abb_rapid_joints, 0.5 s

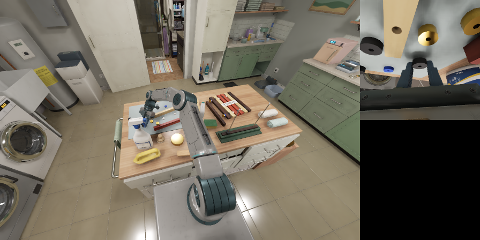R joints 4 72 37 59 -2 71 -113, 628 256 31, -39 46 -80, -77 -64 0, 28. Torso joints 595. Base. Head -14 48. Camera 1 131 725, 65 -16 -74, -24 -97 0
MoveAbsJ [3.5,71.9,37.3,58.7,-2.0,71.2,-113.4], vmax, fine, tool0;
g_MoveTo 27.5;
Set_torso [595.4];
Set_base [0.0,0.0,0.0];
Set_head [-14.0,48.0];

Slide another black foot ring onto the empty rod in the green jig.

MoveAbsJ [15.1,56.3,39.4,78.4,3.8,63.1,-106.9], vmax, fine, tool0;
g_MoveTo 18.5;
